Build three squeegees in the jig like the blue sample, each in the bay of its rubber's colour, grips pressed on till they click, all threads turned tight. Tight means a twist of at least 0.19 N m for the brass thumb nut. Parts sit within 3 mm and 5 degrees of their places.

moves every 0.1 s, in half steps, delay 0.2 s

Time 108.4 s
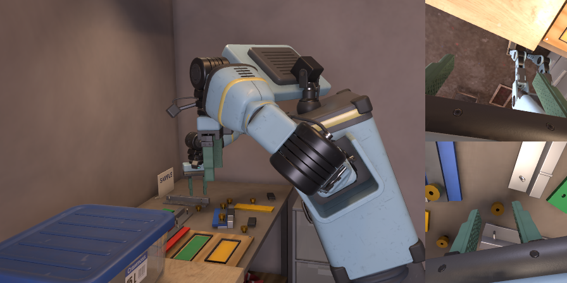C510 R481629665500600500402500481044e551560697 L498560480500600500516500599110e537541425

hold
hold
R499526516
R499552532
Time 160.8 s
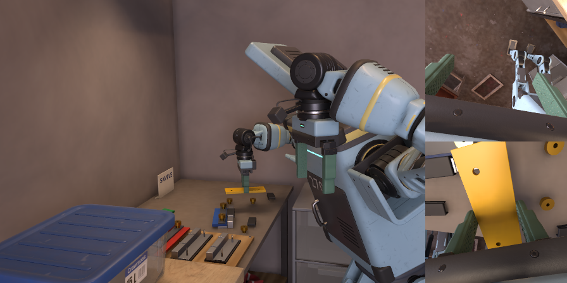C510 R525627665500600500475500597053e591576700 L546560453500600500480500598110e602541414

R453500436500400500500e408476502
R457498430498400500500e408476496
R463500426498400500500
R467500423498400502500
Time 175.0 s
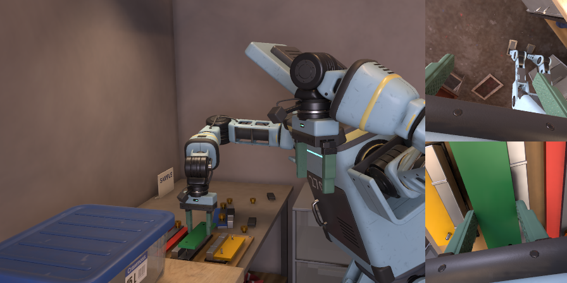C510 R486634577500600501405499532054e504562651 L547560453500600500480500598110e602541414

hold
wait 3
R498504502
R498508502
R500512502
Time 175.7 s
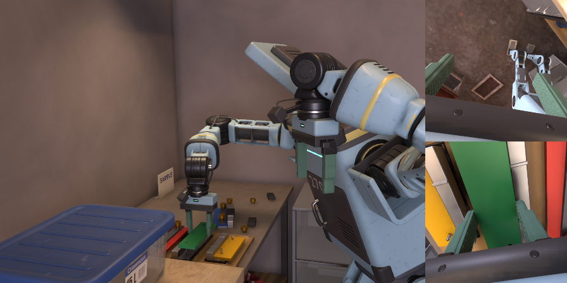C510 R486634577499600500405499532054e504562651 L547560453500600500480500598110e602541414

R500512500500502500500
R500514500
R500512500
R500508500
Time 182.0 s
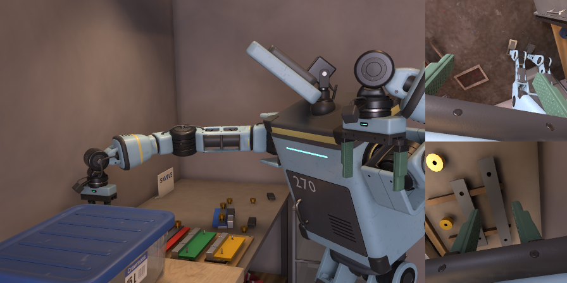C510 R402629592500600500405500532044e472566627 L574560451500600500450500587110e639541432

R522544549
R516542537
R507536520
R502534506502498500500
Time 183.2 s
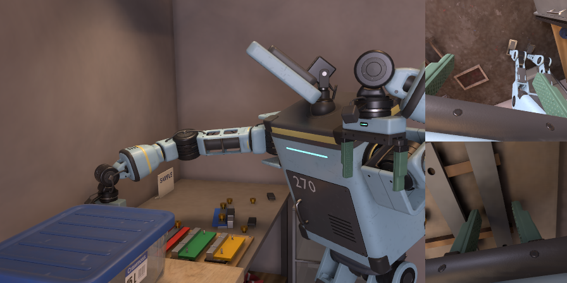C510 R407645603500600500405500532034e474572638 L574560451500600500450500587110e639541432

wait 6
R502500500
hold
hold
R500476500
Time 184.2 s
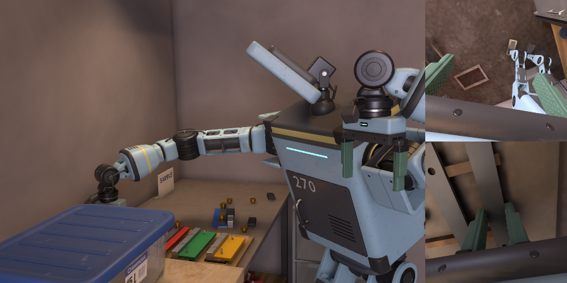C510 R407645603500600500405500532025e474572639 L574560451500600500450500587110e639541432

R502448498
R512418495
R528410489
R557434480498500498500
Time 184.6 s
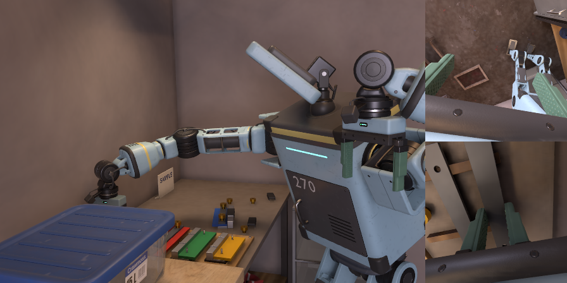C510 R408638603499600500405499532025e475567642 L574560451500600500450500587110e639541432

R583474472e520476553
R600496466
R610498461
R616502461
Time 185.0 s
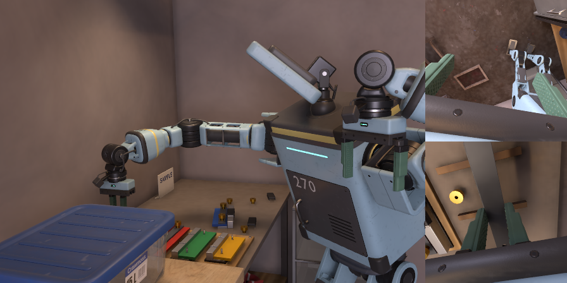C510 R421626598499600500405499532025e479562653 L574560451500600500450500587110e639541432

R616500461
R618502459
R616500459
R614502461e500492498
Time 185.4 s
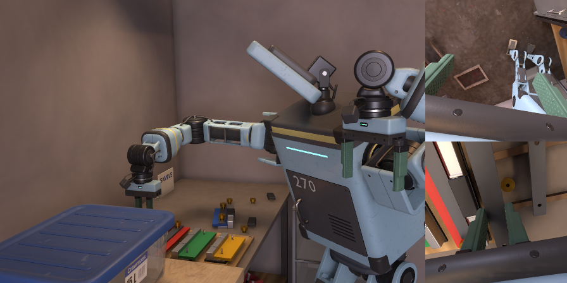C510 R446626591499600500405499532025e482562660 L574560451500600500450500587110e639541432

R614502461
R606510464
R589524470
R569536477
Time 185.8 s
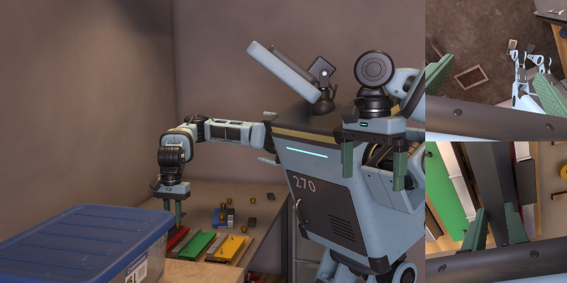C510 R470627583499600500405499532025e482561659 L574560451500600500450500587110e639541432

R551542484500500498500
R530532489
hold
R502502498
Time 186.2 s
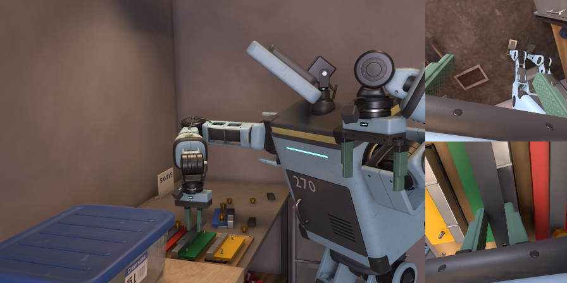C510 R484634578500600500405500532025e480564654 L574560451500600500450500587110e639541432

R500500500
hold
R498498502
R498500502
R498502502
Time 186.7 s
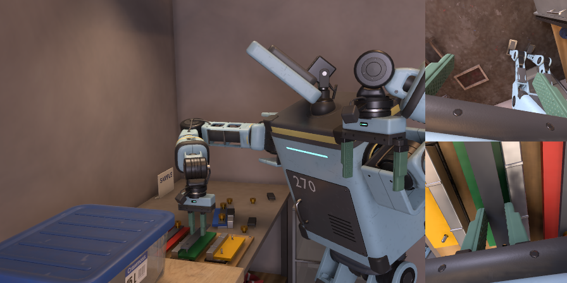C510 R484635578500600500405500532025e480564654 L574560451500600500450500587110e639541432

R498506502
R500508502
R500510500
R500510500
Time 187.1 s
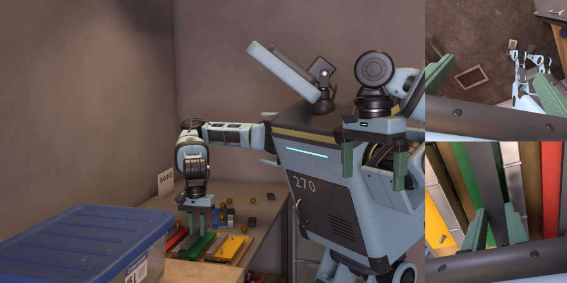C510 R484636579500600500405500532025e480564655 L574560451500600500450500587110e639541432

R500508500
R500506500
hold
hold
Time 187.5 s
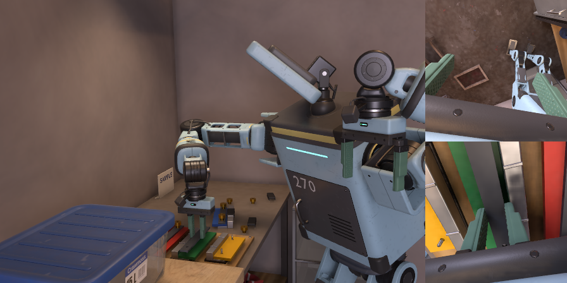C510 R484638578500600500405500532025e480565654 L574560451500600500450500587110e639541432

R500498500500502500510
hold
R500500500500500500500
hold
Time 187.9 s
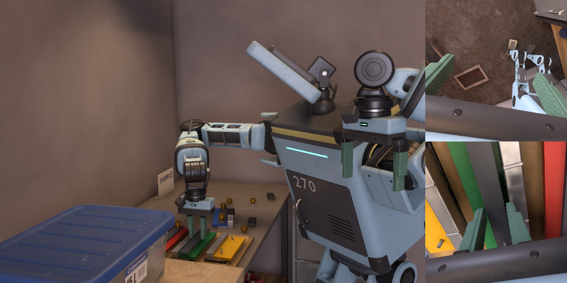C510 R484638578500600500406500533035e480565654 L574560451500600500450500587110e639541432

hold
hold
R500474500
R494452502500500500509e504474506
R460454506
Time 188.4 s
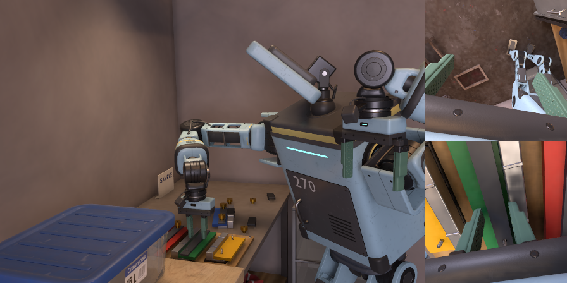C510 R484636579500600500405500533035e480565655 L574560451500600500450500587110e639541432

R421470515
R395486520
R389496519
R387500521
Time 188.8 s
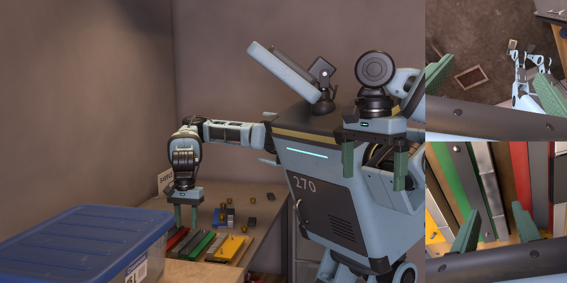C510 R470629581500600500405500533044e481562657 L574560451500600500450500587110e639541432

R389500521e493494484
R387500521e491496480
R387500519e485500467
R387502521
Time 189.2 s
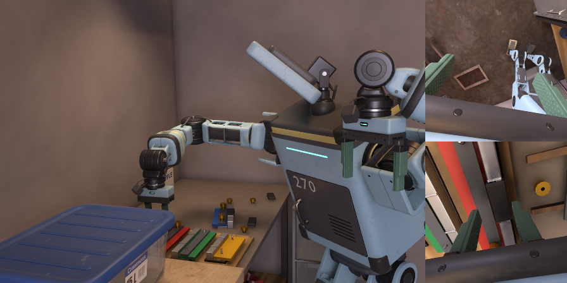C510 R445629585501600500405501533044e480561654 L574560451500600500450500587110e639541432

R389500519
R407500518
R431500513
R462500506
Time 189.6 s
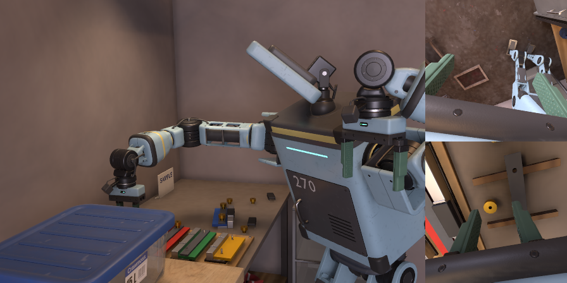C510 R423629589501600500405501533044e476563645 L574560451500600500450500587110e639541432

hold
hold
R500500500500500502500
R500504502
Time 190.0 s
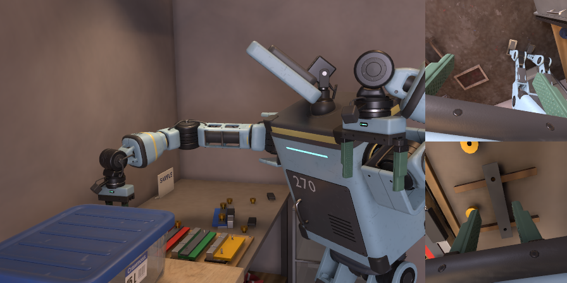C510 R418629590501600500405501533044e475563642 L574560451500600500450500587110e639541432

R503526514
R509550526
R511558530
R507552524
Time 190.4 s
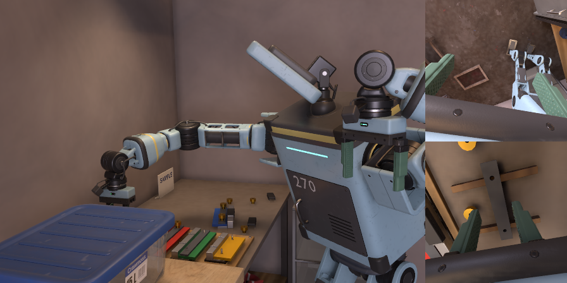C510 R419634592500600500405500533044e476565644 L574560451500600500450500587110e639541432

R503544514
R502536504
R500520500
R500506500
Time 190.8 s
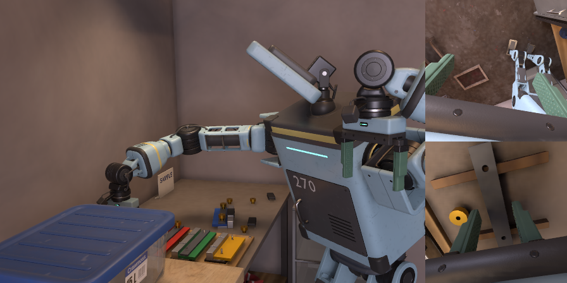C510 R420644596500600500405500533044e476570646 L574560451500600500450500587110e639541432

R500500500
R500500500502500500460
R500500500502500500460
R500500500500500500460
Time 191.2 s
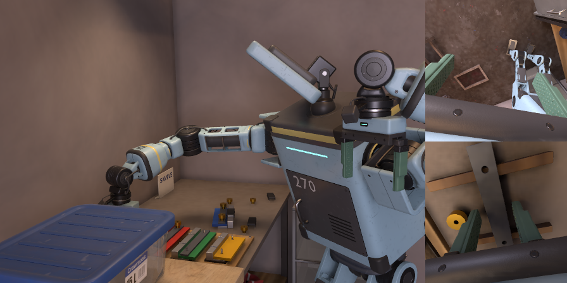C510 R420645596500600500405500533044e476570646 L574560451500600500450500587110e639541432

R500500500500500500470
hold
hold
hold
hold
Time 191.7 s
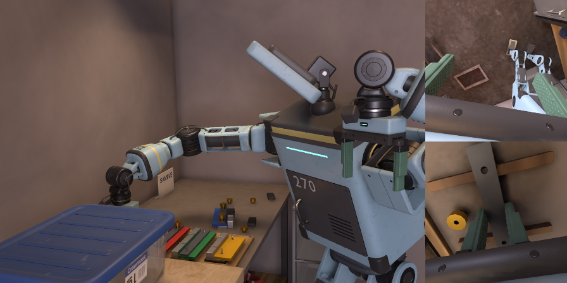C510 R420645596500600500405500533025e476570645 L574560451500600500450500587110e639541432

R500474500
R502446498
R512418495
R528412489498500500500e509458524
R561438479
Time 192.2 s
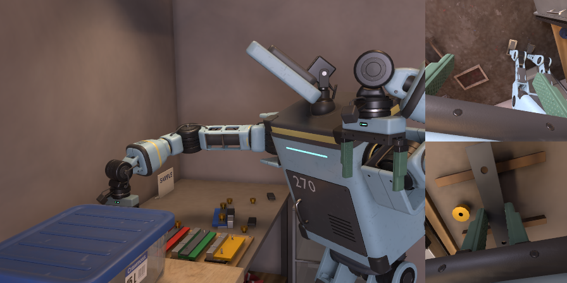C510 R421635595500600501405500532025e477566648 L574560451500600500450500587110e639541432

R596474466
R610494463
R612498461
R614500461
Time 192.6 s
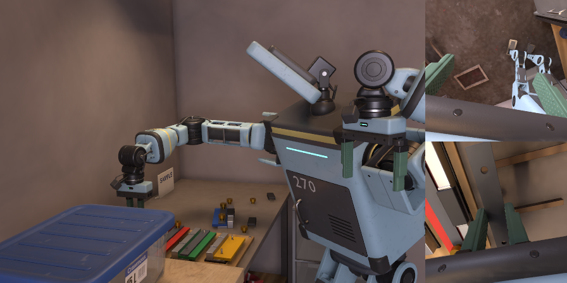C510 R438626590499600500405499532025e480561655 L574560451500600500450500587110e639541432

R612500461e502496502
R614502459e498492496
R614502459e495494488
R614502461e489496476
